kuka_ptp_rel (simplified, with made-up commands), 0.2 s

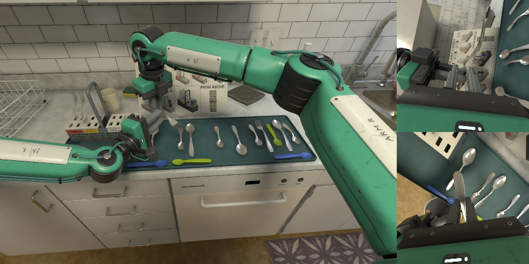R joints 100 1 -89 66 -83 90 18, 653 105 1100, 6 6 -100, 73 -68 1, 12. L joints 100 47 -120 129 -26 -56 -152, 607 96 1102, 87 -49 1, 0 -1 -100, 21. Torso joints 648. Base. Head -3 41. Camera 140 -3 1446, 75 -4 -66, -6 -100 0

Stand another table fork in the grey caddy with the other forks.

R: PTP_REL {A1 -0.02, A2 0.03, A3 0.05, A4 0.09, A5 0.01, A6 -0.10, A7 0.26}
R: GRIP(2.5)
L: PTP_REL {A1 -0.26, A2 -1.74, A3 0.77, A4 -2.53, A5 0.48, A6 1.03, A7 0.49}
